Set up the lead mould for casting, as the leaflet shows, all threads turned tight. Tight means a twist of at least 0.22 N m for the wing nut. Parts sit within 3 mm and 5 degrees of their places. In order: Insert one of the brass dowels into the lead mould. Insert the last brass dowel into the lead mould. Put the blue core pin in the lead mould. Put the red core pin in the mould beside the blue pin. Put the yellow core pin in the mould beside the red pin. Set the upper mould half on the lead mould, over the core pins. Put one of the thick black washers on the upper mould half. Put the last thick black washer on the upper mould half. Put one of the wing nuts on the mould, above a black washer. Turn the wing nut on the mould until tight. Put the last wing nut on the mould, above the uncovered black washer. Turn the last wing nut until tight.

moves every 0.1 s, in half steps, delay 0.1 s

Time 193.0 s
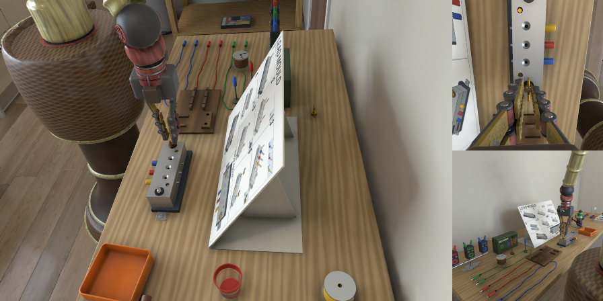C545 R452647408500600500400500504016e406499461

hold
hold
hold
R500516502
R500532502500500500477
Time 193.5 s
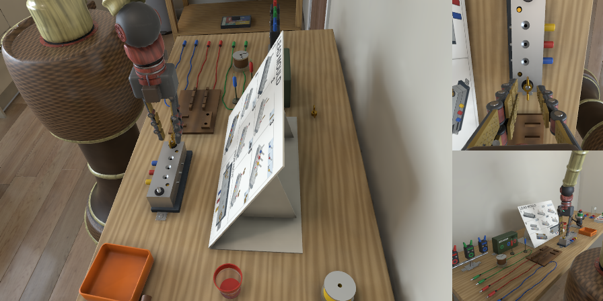C545 R452646409500600500400500504030e406498461

R497530504
hold
R498498502
hold
hold
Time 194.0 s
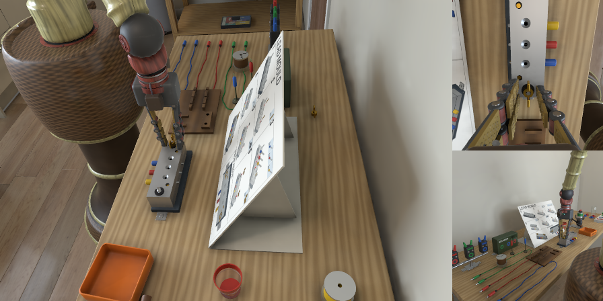C545 R452652409500600500400500504021e408501459

R500496500500504498500
R502496500500528500500
R502496500498554500500
R502496500498568500500
R500496500498570500500
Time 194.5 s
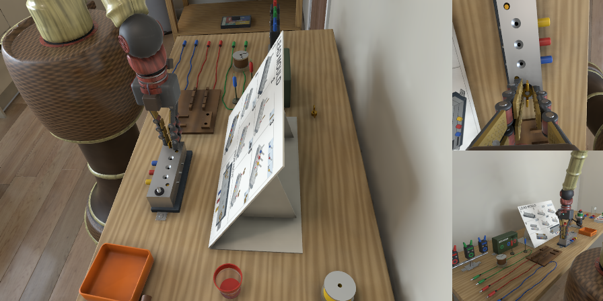C545 R452652409500600500404500527014e408502459

R500496500498562500500
R500496500498552500500
R500494500500544500500
R500494500500544500500
R500494500498544500500
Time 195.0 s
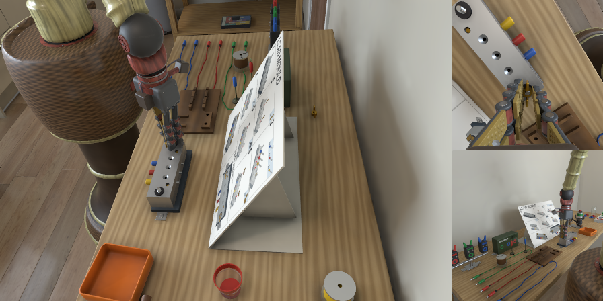C545 R452652409500600501427499568013e408502459

R500494500498544500500
R500494500498542500500
R500494500498542500500
R500494500498544500500
R500494500498544500500
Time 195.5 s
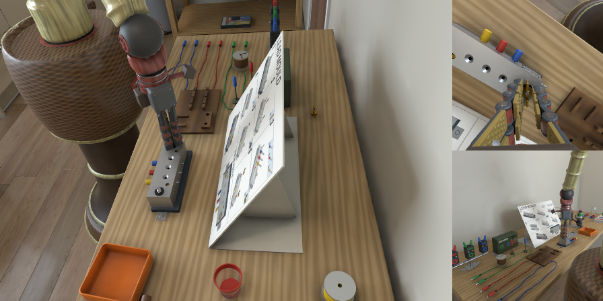C545 R452652409500600500453499588013e408502459

R500494500498544500500
R500494500498542500500
R500494500500534500500
R500494500500524500500
R500494500498518500500
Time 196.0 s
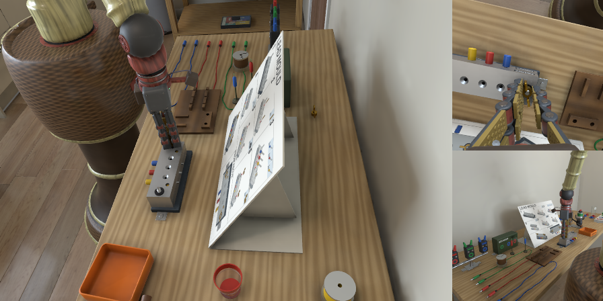C545 R452652409500600501488499599013e408502459

R500494500498516500500
R500494500498514498500
R500494500500516498500
R500494500500528500500
R500494500498536500500
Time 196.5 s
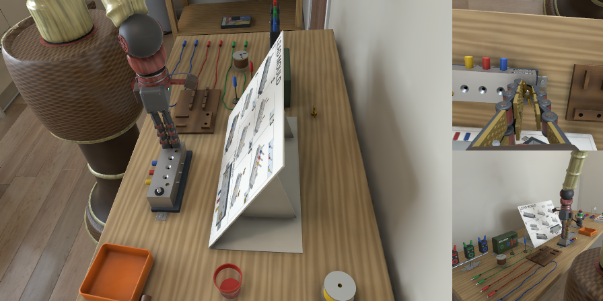C545 R452652409500600500501500600013e408502459

R498496502500500500500
hold
hold
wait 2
R500496502500498500513
hold
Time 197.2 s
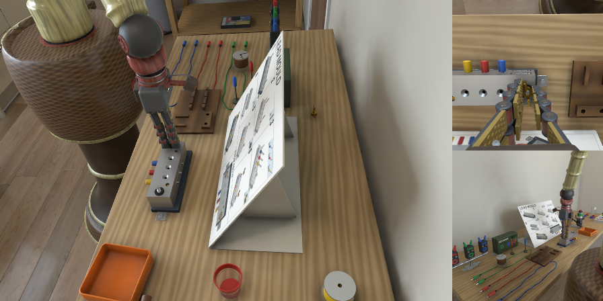C545 R452652409500600501505499600013e408502458

hold
hold
hold
hold
hold
hold
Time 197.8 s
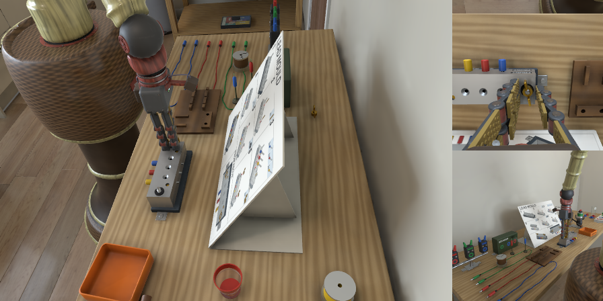C545 R452652409500600501504499600026e408502458

hold
hold
R497496504
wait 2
R498492502
R498474502498500500500
R497448504
R504420511
R511406520
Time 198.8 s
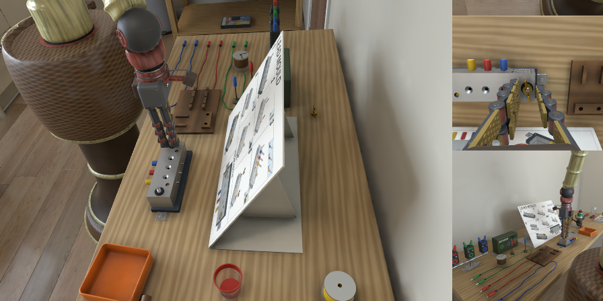C545 R452645409500600500504500600026e404496463

R531406539500492500500
R550422562500480500500
R564450584500462500500
R573474594502450500500
R577490598502448500500
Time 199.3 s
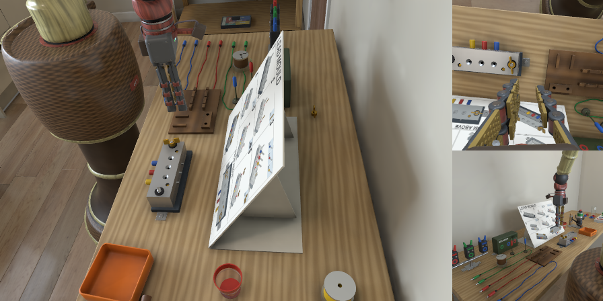C545 R463627423500600499486501599026e404488476

R579496598502450500500
R578498600502454500500
R578498600502456498500
R578498600502456498500
R578498600502454498500
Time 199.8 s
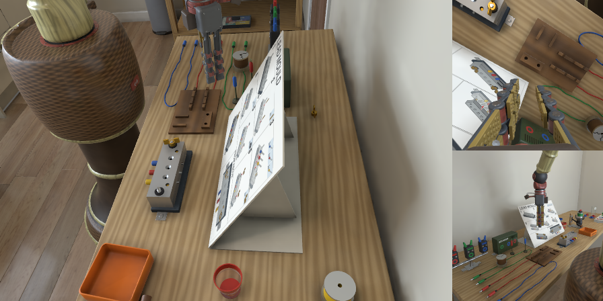C545 R483627448500600499447500585026e413490486

R581498597502452498500
R586500591502448498500
R596498577502438498500
R605500558502434498500
R614500523502448498500
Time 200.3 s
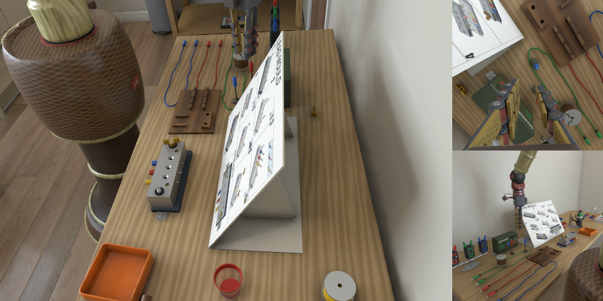C545 R503627469499600499418500557026e423493493

R617500489500468498500
R610498449500480498500
R598500423502482498500
R584510407502482498500
R574524406501482496500
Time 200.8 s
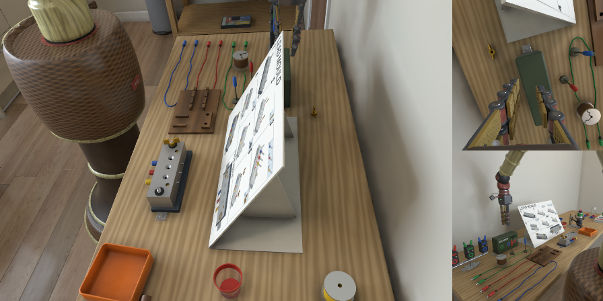C545 R533627462499600500404499528026e444512487

R559556418499486496500
R544584436
R526602459
R514598476
R503576490498500498500
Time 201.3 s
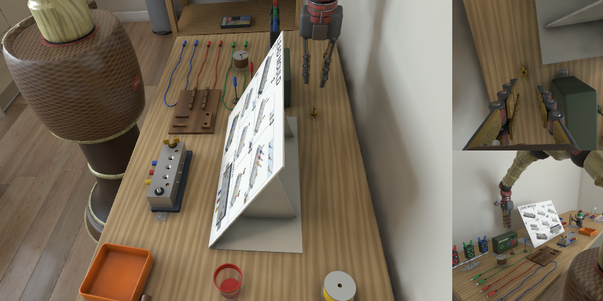C545 R545642447499600500402499520026e454529479

R497550495
R496522499
R496508499
hold
hold
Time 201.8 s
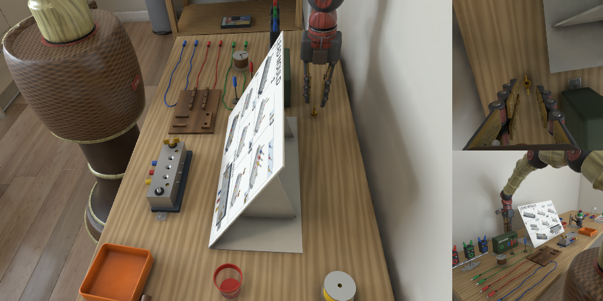C545 R546655445500600500402500520026e457537477

hold
hold
hold
R496496499
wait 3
R498514500502490500500
R498530500502482500500
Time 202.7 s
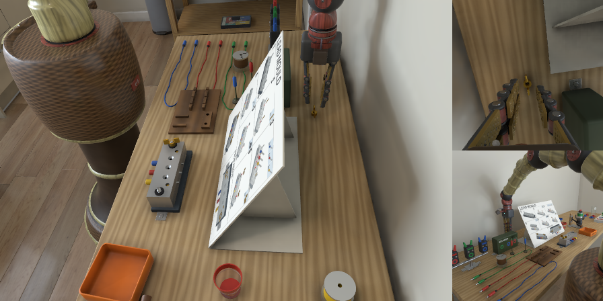C545 R546655445500600500402500520026e457538477

R496538499500484500500
R498530500500490500500
R498524500
R496522499500500500481
R498512500
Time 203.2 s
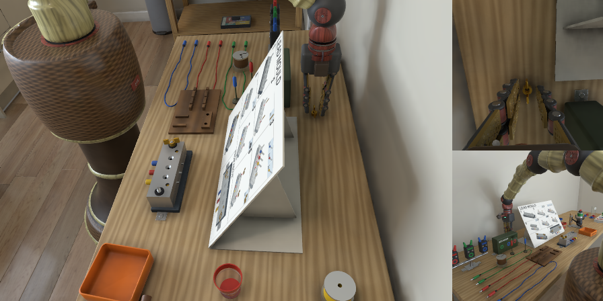C545 R546663445499600501400499509026e459543476

R496506501
R498498502
hold
hold
hold
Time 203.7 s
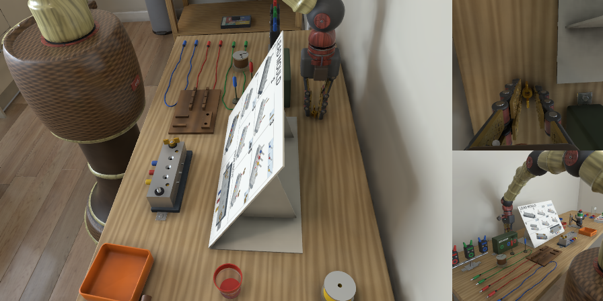C545 R546665445500600500401500510015e459544476

hold
hold
hold
R498482502
R498464502
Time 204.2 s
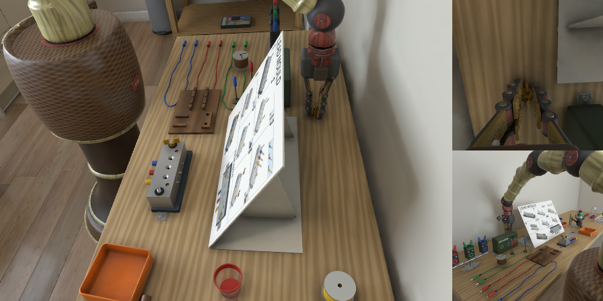C545 R546665445499600500401499510014e459544476

R498428502
R493400503
R489374506
R478370513
R465372521500496500500
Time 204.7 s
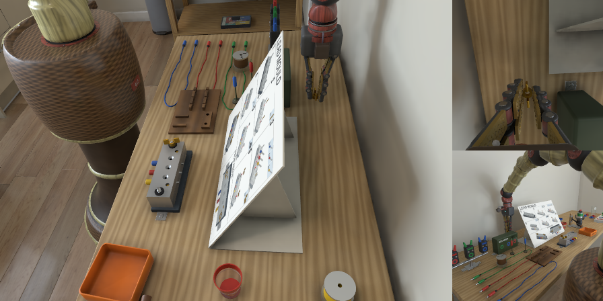C545 R545644446500600500401500510014e453527478

R449384533500492502500
R426412548502484502500
R404444559502478502500
R386474560502476502500
R378488549500476502500
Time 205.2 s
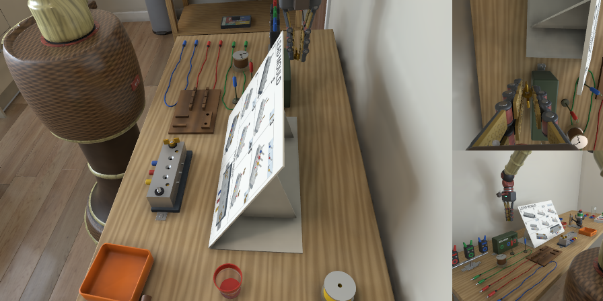C545 R528622456501600500400501498014e435503487

R372496520502476502500
R372500491502472502500
R381500458502452502500
R393500432502432502500
R406498411502422502500
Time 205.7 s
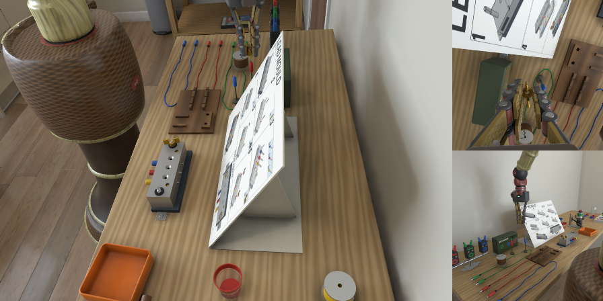C545 R498622456501600500406501467014e417491487

R416498397500424502500
R425498388498432502500
R432498383498438500500
R435498381500442500500
R436498382500442500500
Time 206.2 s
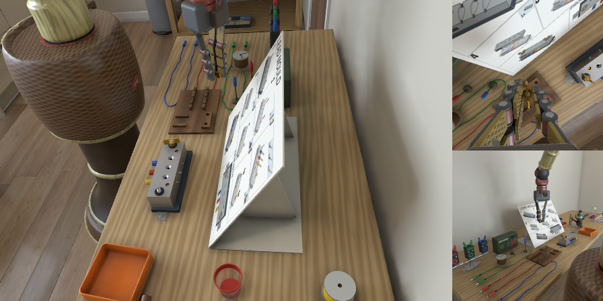C545 R480622432500600501437501422014e410490479

R436498382498444500500
R436498384498444500500
R436496384498444500500
R438498384498440502500
R442506388498432500500
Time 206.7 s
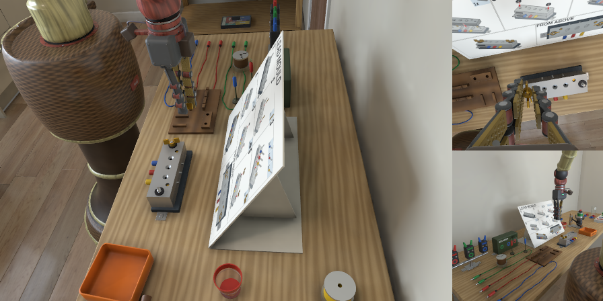C545 R463622399500600502486502401014e404494461

R446516397498426500500
R451540408498444500500
R455564419496468499500
R464588442498486500500
R477594462
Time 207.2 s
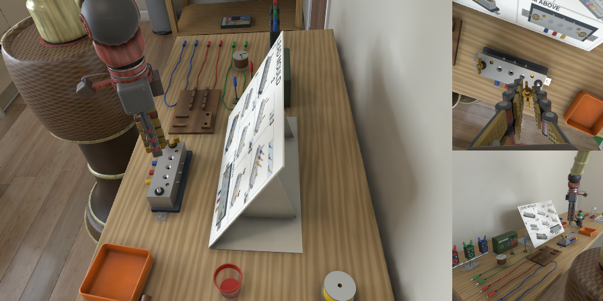C545 R451630377500600501529501404014e403502449

R488578484
R495554495
R498524502
hold
R500496500498500500500
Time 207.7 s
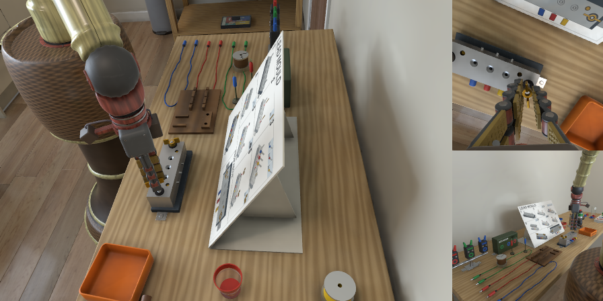C545 R448647372500600501532501405014e405511441

hold
hold
R500504502
R499508504
R499510504
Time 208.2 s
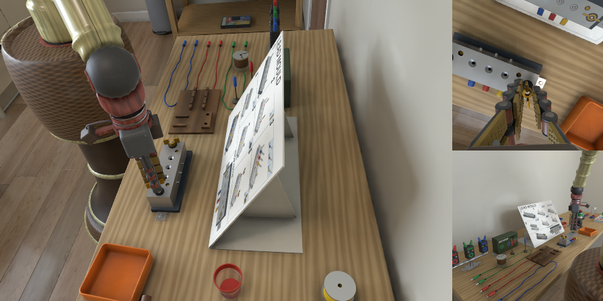C545 R448648371500600500532500405014e406512440

R500508502
R500506502
R499510504
hold
hold
